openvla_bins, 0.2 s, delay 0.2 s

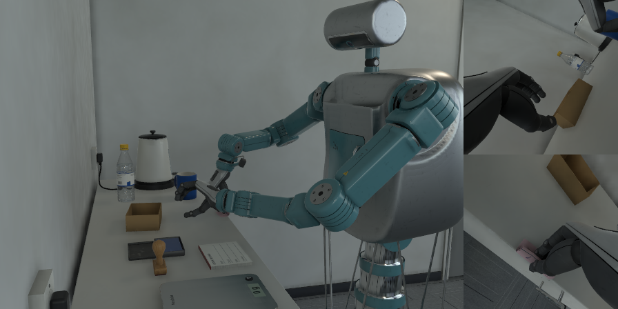R -28 187 1545, 34 91 24, -91 38 -16, 0, tips 15 36 126, 22 49 125, 4 48 125. L -140 152 1339, -76 53 37, 41 84 -37, 40, tips 15 -20 125, 21 -74 125, 4 -74 125. Camera 454, 0 -99 -16

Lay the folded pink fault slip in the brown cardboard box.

126 128 127 132 131 109 0 128 128 128 128 128 128 128 128 128 128 128 128 128 128 128 106 128 128 128 128 128 128 128 128 128
